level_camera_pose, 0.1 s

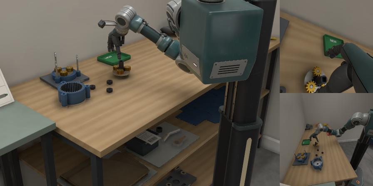R -111 610 1612, 0 100 0, -40 1 92, 96, tips 15 -8 124, 24 102 125, 6 103 125, -10 40 66, -22 39 59. Base. Camera 731, 0 45 89, 100 -1 0
R472652653500600500460501592096t500500500i500500500m500500500r500500500l500500500 B500500500

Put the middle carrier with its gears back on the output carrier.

R478658654500600499469501595096i500501500
